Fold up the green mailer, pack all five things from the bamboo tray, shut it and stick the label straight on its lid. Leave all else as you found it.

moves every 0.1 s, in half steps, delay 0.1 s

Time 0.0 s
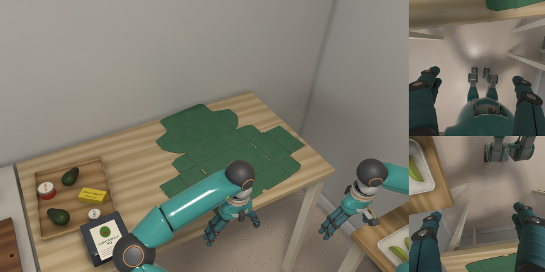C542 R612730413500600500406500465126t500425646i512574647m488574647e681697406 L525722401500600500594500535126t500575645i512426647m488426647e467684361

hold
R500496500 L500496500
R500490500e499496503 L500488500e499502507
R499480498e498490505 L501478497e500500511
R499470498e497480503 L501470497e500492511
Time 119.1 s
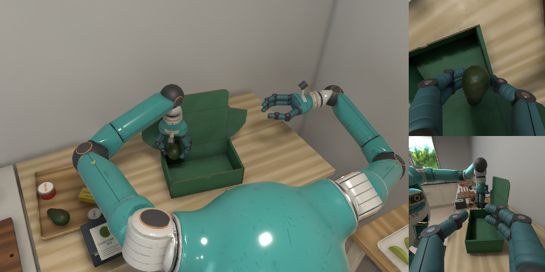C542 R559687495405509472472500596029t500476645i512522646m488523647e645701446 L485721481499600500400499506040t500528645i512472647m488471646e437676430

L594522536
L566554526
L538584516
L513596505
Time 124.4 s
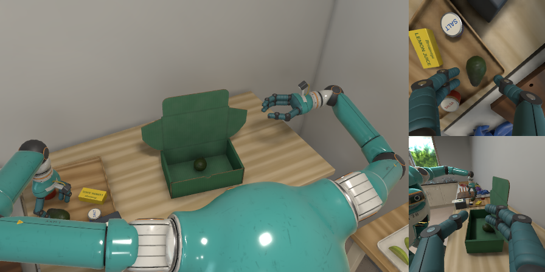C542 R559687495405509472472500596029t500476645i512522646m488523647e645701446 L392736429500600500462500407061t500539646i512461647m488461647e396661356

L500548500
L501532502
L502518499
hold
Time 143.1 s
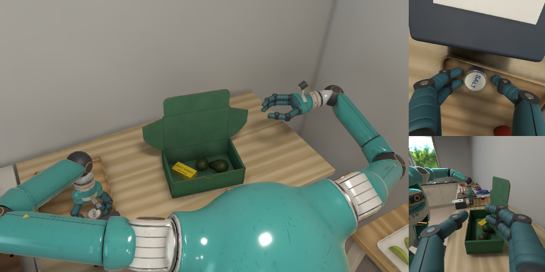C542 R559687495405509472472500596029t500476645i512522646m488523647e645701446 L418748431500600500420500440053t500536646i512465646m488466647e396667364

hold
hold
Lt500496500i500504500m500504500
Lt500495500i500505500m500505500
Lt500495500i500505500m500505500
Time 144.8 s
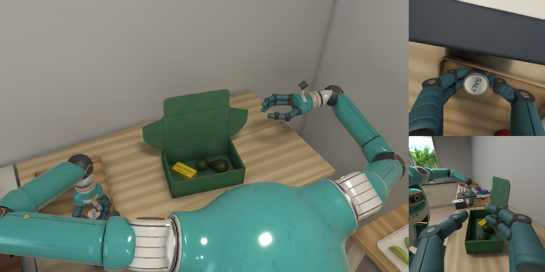C542 R559687495405509472472500596029t500476645i512522646m488523647e645701446 L418750431500600500420500440034t500526645i512477646m488473647e396668364

Lt500489497m500511497
hold
L500496500t500488497
L500474500i500508498
L501446502m500511497
L506420504t500487496i500509497m500512497
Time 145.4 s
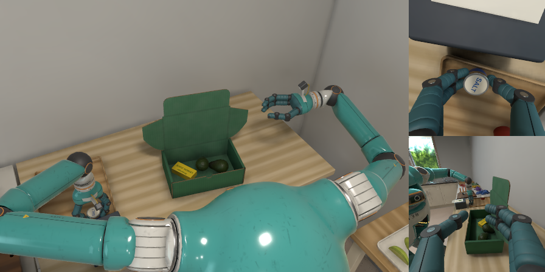C542 R559687495405509472472500596029t500476645i512522646m488523647e645701446 L418744432500600500420500440033t500526645i512478646m488473647e396665364

L516406506500502500500
L536408517500504500500t500486496i500510497m500513497
L558420527500506500500t500485496
L578446538500506500500i500510497
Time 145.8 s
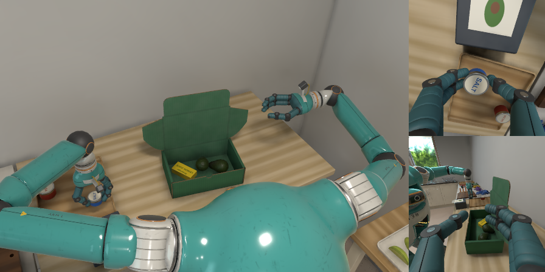C542 R559687494405509472472500596029t500476645i512522646m488523647e645701446 L424727434500600500419500442033t500526645i512478646m488474647e396661364

L589470544498506501500
L597488548498506501500t500485495m500514496e518532597
L599496549500506500500e526528600
L599500549500506500500e534528599
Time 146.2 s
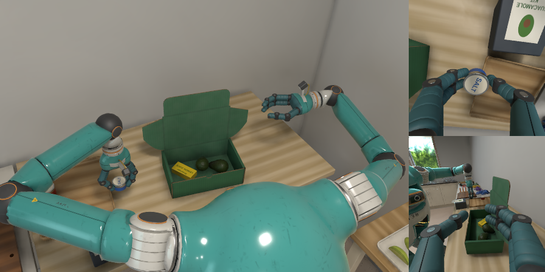C542 R559687495405509472471500596029t500476645i512522646m488523647e645701446 L445721445499600500416499446033t500526645i512478646m488473647e400667386

L599502549499508498500
L598498549501508497500
L599502547500506500500
L599500547500506500500
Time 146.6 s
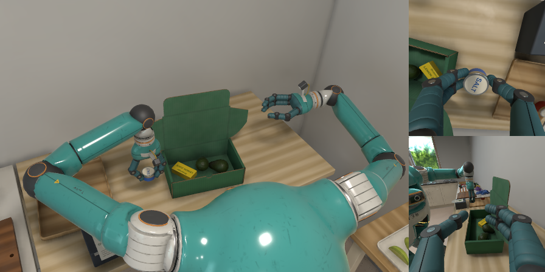C542 R559687495405509472472500596029t500476645i512522646m488523647e645701446 L464721454500600500413500450033t500526645i512478646m488473647e408672402

L599500547502506499500
L597500548502506499500
L597502548500506500500
L594516547500506500500
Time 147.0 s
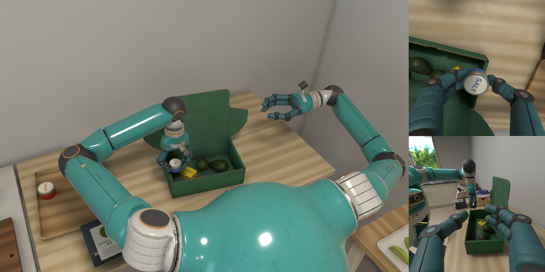C542 R559687495405509472472500596029t500476645i512522646m488523647e645701446 L485721464500600500411500454033t500526645i512478646m488473647e423675420

L585534540
L555566526502502499500
L525590513
L505598502e507544495
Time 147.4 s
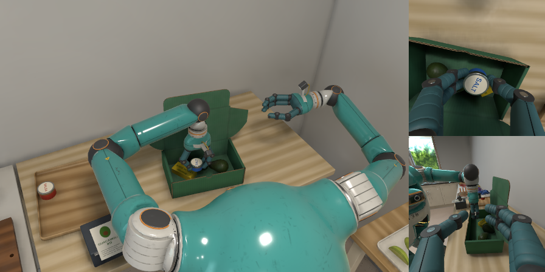C542 R559687495405509472472500596029t500476645i512522646m488523647e645701446 L500735472500600500410499456033t500526645i512478646m488473647e439682430

L500586500
L500566500
L500546500500500500500t500489497i500508498m500510498
L497526499t500496499i500503499m500504499
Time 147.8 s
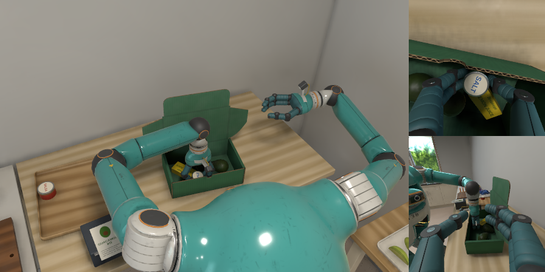C542 R559687495405509472472500596029t500476645i512522646m488523647e645701446 L500748472500600500410500456033t500525645i512478646m488473647e440687429

Lt500501500i500499500m500499500
Lt500502500i500498500m500498500
Lt500503500i500497500m500497500
Lt500504500i500496500m500497500
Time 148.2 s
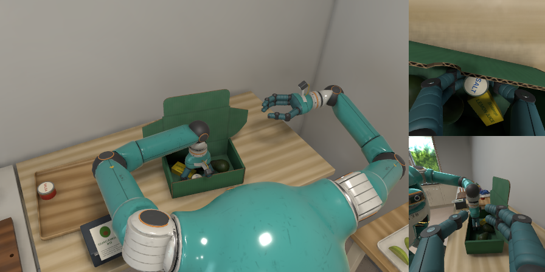C542 R559687495405509472472500596029t500476645i512522646m488523647e645701446 L500750471500600500410500456037t500528645i512476646m488471647e440689429

Lt500503500i500496500
Li500495500m500500499
Lt500501500m500501500
hold
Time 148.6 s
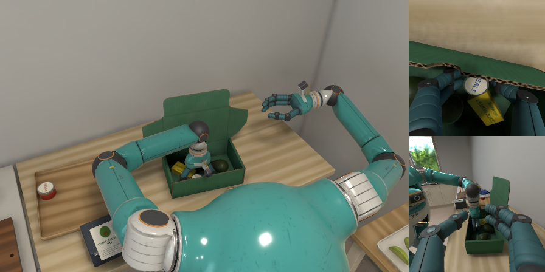C542 R559687495405509472472500596029t500476645i512522646m488523647e645701446 L500750471500600500410500456044t500531645i512471646m488469646e440689429

hold
L500474500
L498446501
L498420501
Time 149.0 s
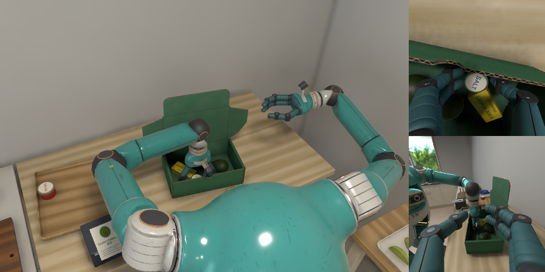C542 R559687495405509472472500596029t500476645i512522646m488523647e645701446 L500746472500600500410500456044t500531645i512470646m488470647e439688429

L494408501
L471412497
L443430494t500504500i500496500m500496500
L415458491500496500500t500513500i500487500m500487500
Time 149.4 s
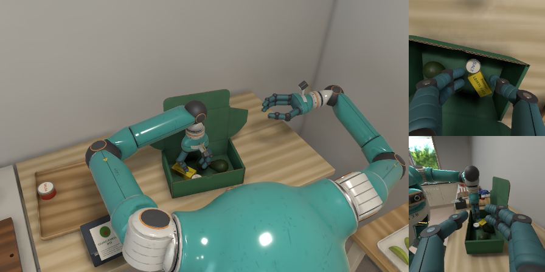C542 R559687495405509472472500596029t500476645i512522646m488523647e645701446 L496728471500600500410500456045t500531645i512470646m488470647e437679430

L399484489500492500500t500514500i500486500m500486500
L392500488498484501500t500510500i500490500
L394500487500476500500e436488443
L394500487500472500500
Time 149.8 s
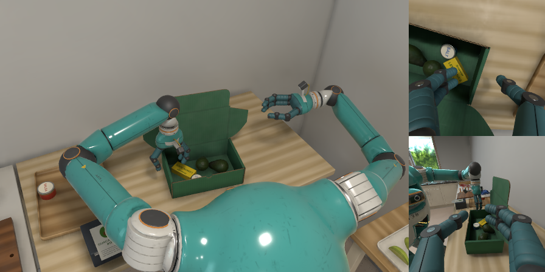C542 R559687495405509472472500596029t500476645i512522646m488523647e645701446 L475725469500600500414500449071t500545645i512457647m488457647e423676420

L393500490500470500500
L395502489500470500500
L394500487500470500500
L394498487500472500500
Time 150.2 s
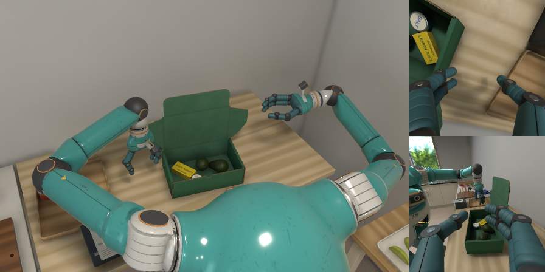C542 R559687495404509472472500596029t500476645i512522646m488523647e645701446 L449725466500600500430500429073t500545645i512456646m488456647e409673404

L394500487500472500500
L394500487498470501500
L394500487498470501500e478482455
L394500487501472502500
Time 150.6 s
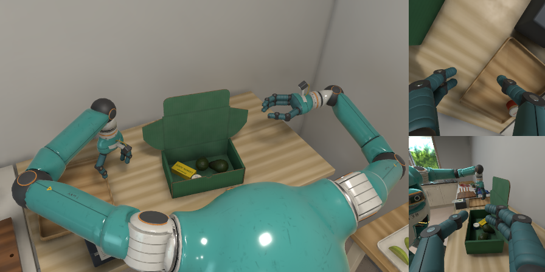C542 R559687495405509472472500596029t500476645i512522646m488523647e645701446 L429725463500600500444500417073t500545645i512456646m488456647e404672395

L394498487501472502500
L395500484500472500500
L396500486500472500500
L394500487500470500500
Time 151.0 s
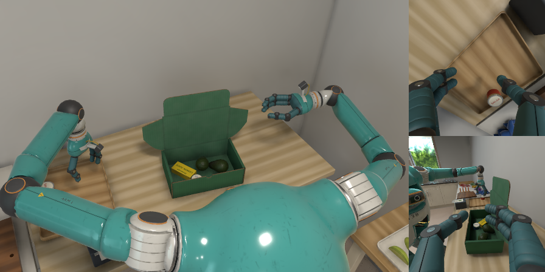C542 R559687495405509472472500596029t500476645i512522646m488523647e645701446 L407725460500600500463500407073t500545645i512456646m488456647e401669387

L394498487501470502500
L399498487501472502500
L405500487500474500500
L421500488500478500500
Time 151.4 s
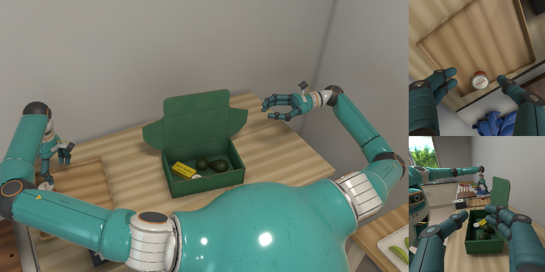C542 R559687495405509472472500596029t500476645i512522646m488523647e645701446 L382724457501600500486500401073t500545645i512456646m488456647e400669385

L440500493501484502500
L466498497499492503500
L488500498
hold
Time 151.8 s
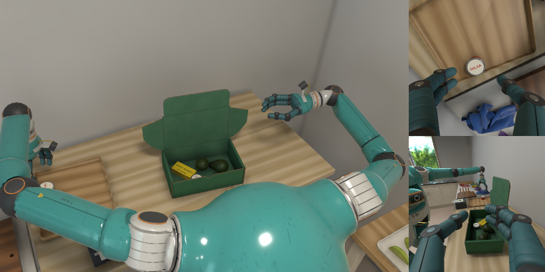C542 R559687495405509472472500596029t500476645i512522646m488523647e645701446 L373724456500600500493500400073t500545645i512456646m488456647e400669387

hold
L496520502t500499500i500501500
L495544504t500495500i500504500m500503500e502512504
L493568505500498500500t500498500i500501500m500502500
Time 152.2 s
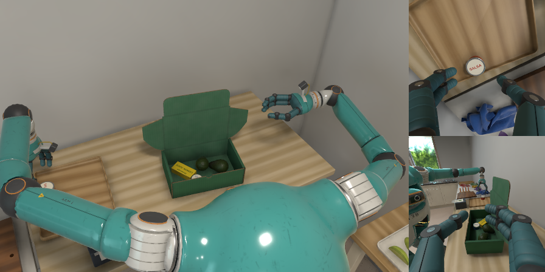C542 R559687495405509472472500596029t500476645i512522646m488523647e645701446 L373729456500600500493500400071t500544645i512457646m488456647e401670388

L493574503t500494500i500505500m500505500
L494574502t500501500i500499500m500500499
L496570502i500499500m500499500
L498554501
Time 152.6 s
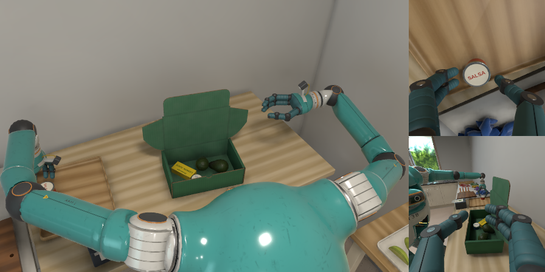C542 R559687495405509472472500596029t500476645i512522646m488523647e645701446 L372743457500600500494500400066t500542645i512459647m488459646e401676389

L500536500
L500518500
hold
L500500500
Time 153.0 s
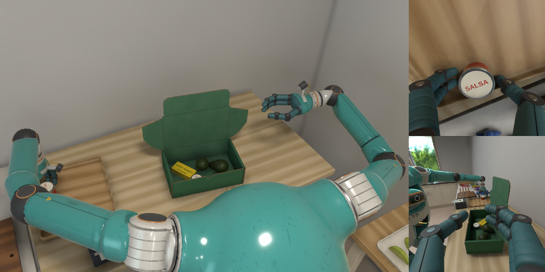C542 R559687495405509472472500596029t500476645i512522646m488523647e645701446 L372749457500600500494500400069t500543645i512458646m488457647e402680390

L500500500t500496500i500504500m500504500
Lt500495500i500505500m500505500
Lt500495500i500505500m500505500
Lt500495500i500505500m500505500
Lt500495500i500505500m500505500
Lt500495500i500505500m500505500
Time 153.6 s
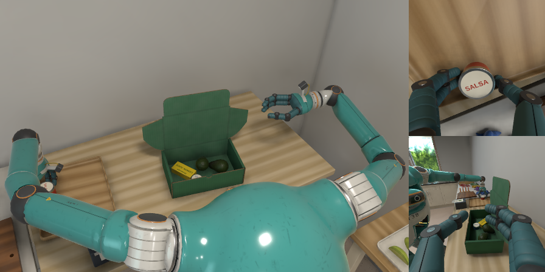C542 R559687495405509472472500596029t500476645i512522646m488523647e645701446 L372749457500600500494500400057t500537646i512464647m488463647e402680390

Lt500495500i500505500m500505500
Lt500495500i500505500m500505500
Lt500500499i500501500m500505500
Lt500497500i500502500m500502500
Lt500491498i500506499m500506499
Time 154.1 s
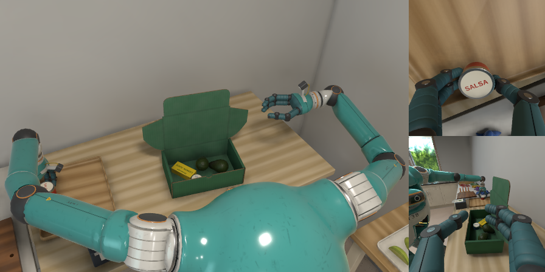C542 R559687495405509472472500596029t500476645i512522646m488523647e645701446 L372749457500600500494500400049t500534645i512467647m488468647e402680390

Lt500484497i500511498m500509498
Lt500483495i500512497m500511497
Lt500483496i500513497m500513497
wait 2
L500472500
L502442499
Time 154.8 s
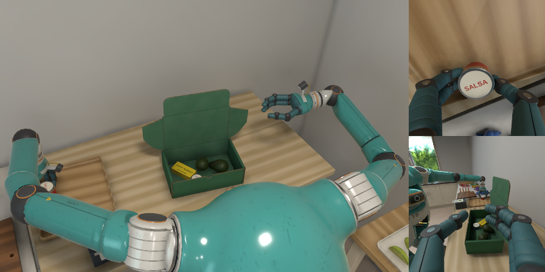C542 R559687495405509472472500596029t500476645i512522646m488523647e645701446 L372749457500600500494500400046t500531645i512468647m488469647e402680390

L507412501
L519402503500502500500
L544404507500512500500e494452485
L571422508500522500500e495458483
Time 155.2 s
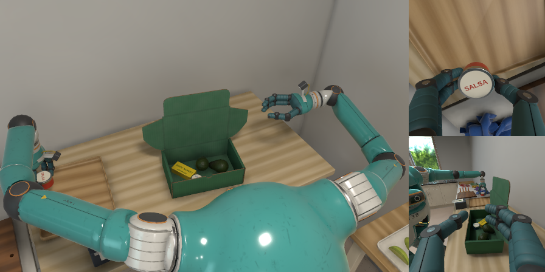C542 R559687495405509472472500596029t500476645i512522646m488523647e645701446 L373733457500600500494500400046t500531645i512468647m488469647e401673388

L592450511500530500500
L605474511499536498500
L612492513499538498500
L612496513499538498500
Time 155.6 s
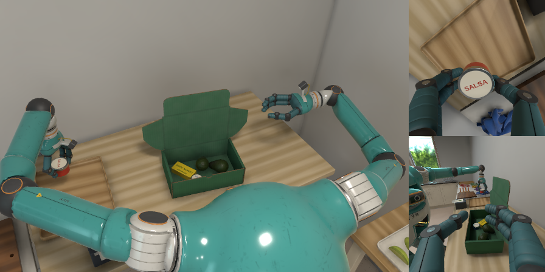C542 R559687495405509472471500596029t500476645i512522646m488523647e645701446 L392721459499600500473500404046t500531645i512468647m488469647e400667385

L612498513500538500500
L613498514502538499500
L613500514499538498500e512504534
L612500513499538498500
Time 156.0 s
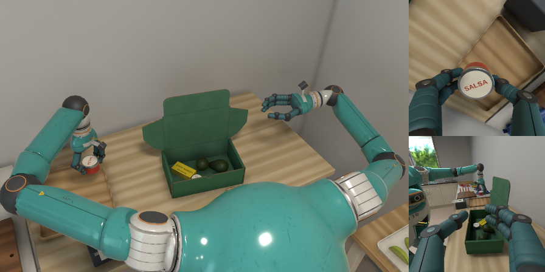C542 R559687495405509472472500596029t500476645i512522646m488523647e645701446 L416721462499600501447500415046t500531645i512468647m488469647e401669389

L612500513499538498500
L612498513500538500500
L613500514500540500500
L613500514499540498500
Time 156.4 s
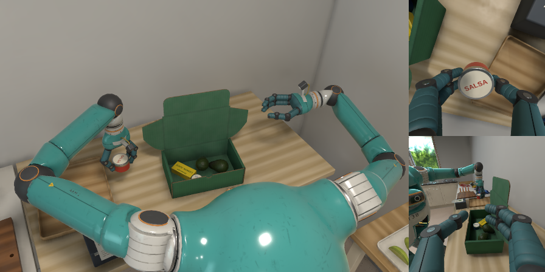C542 R559687495405509472472500596029t500476645i512522646m488523647e645701446 L440721465500600500425500433046t500531645i512468647m488469647e406670399

L614500516499538498500
L612498517500538500500
L611500515500538500500e558502564
L612498517502538499500e562500563
